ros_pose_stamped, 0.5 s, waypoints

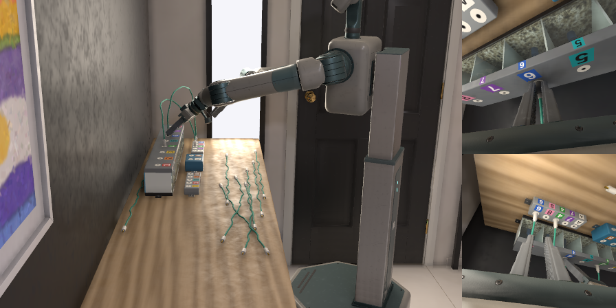R 764 -170 175, 53 45 -72, -65 76 0, 22. L 861 100 135, 72 8 -69, -10 99 0, 11. Base. Camera -505 2385 827, 40 -87 -29, -91 -42 1
right_pose: {position: {x: 0.7638, y: -0.1697, z: 0.1752}, orientation: {x: -0.320, y: 0.870, z: 0.129, w: 0.351}}
right_gripper: {position: 0.0223}
left_pose: {position: {x: 0.8605, y: 0.1003, z: 0.1349}, orientation: {x: -0.046, y: 0.918, z: 0.021, w: 0.395}}
left_gripper: {position: 0.0113}
base: {forward: 0.0000, left: 0.0000, turn_left: 0.000}

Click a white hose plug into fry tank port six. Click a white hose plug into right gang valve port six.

right_pose: {position: {x: 0.7677, y: -0.1689, z: 0.1726}, orientation: {x: -0.320, y: 0.871, z: 0.130, w: 0.350}}
left_pose: {position: {x: 0.8612, y: 0.0999, z: 0.1349}, orientation: {x: -0.044, y: 0.916, z: 0.023, w: 0.397}}
left_gripper: {position: 0.0005}
